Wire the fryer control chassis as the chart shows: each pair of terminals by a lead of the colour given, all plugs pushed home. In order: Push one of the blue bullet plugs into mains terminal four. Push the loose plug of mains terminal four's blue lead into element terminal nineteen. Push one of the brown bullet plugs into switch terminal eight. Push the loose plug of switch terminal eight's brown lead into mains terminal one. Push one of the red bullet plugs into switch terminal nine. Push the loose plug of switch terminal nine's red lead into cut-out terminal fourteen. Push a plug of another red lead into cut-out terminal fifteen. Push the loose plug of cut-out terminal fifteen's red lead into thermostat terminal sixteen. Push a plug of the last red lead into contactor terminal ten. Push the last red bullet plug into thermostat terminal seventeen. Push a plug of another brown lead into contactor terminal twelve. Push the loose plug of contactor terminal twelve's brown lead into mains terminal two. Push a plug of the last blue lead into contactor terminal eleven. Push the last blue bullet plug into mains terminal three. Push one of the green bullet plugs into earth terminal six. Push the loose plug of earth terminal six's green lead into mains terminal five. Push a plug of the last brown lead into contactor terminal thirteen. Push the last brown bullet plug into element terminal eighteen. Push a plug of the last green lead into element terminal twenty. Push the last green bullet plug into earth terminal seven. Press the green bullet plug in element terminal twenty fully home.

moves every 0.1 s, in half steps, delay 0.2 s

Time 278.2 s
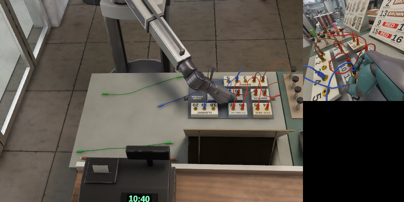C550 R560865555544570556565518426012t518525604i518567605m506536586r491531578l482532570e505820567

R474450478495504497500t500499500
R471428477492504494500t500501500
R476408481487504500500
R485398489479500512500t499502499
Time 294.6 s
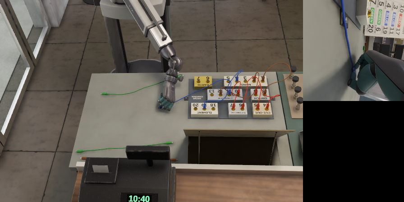C550 R472874546430567475533499406000t517538604i518564605m507537586r492531578l482532570e484827603

Ri500500501
Rt501500499i501497499m500499500r500500499
Rt501504496i501492496m500498496r500499496l501500497
Rt501508494i502488494l502499496
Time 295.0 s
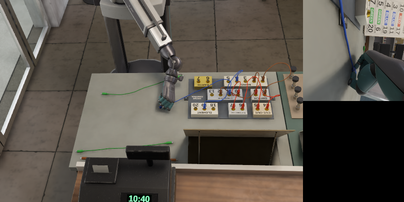C550 R472874546431568475533499406000t517539604i518564605m507537586r492531578l482532570e484826603

Rm500498496r500499496
Rt501507496i502490496m500498496r500499496l502500496
Rm500498496r500499496l501499496
R497506500m500499496r500499496l501499496
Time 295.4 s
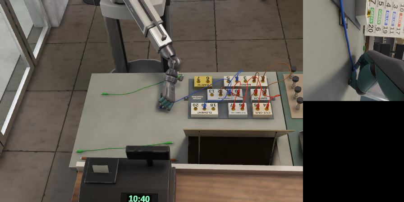C550 R472874546431568475533500406000t517540602i518562603m507535583r492530575l483531567e484826603

R497502500m500499496r500499496l501499496
R498500501t501508496i502490496m500499496r500499496
R498496501t501509495m500499496r500499496l500500498
R500488500m500499496r500499496l500500498
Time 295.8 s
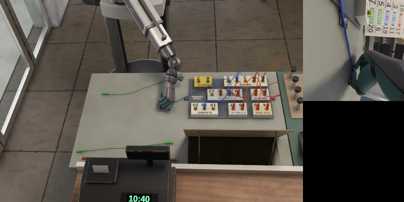C550 R472874546431568476533500406000t517540603i519562603m507533578r492529570l484530561e484826603

R501480502t501507496i501492497m500500496r500500496l500501498
R503478503t501504498i500496499
Rt501503498m500501498l500501499
R500496497m500501498r500501498
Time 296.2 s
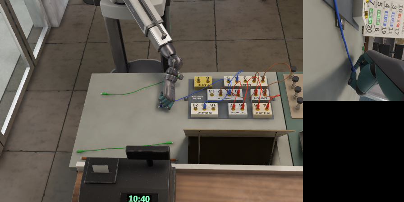C550 R472872547431568476533500406000t517539603i519561604m507532572r492528566l483530558e484824604

hold
Rt501505498r499501498
R500494500
R504476502497500497500
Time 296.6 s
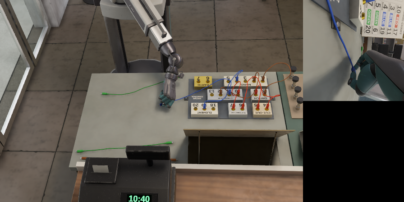C550 R473870547431568476533500406000t518539603i518561605m507533570r492529564l483531556e484823604

R511454504495498491500
R518434506497500484500
R524418506500502474500
R532412507500502469500
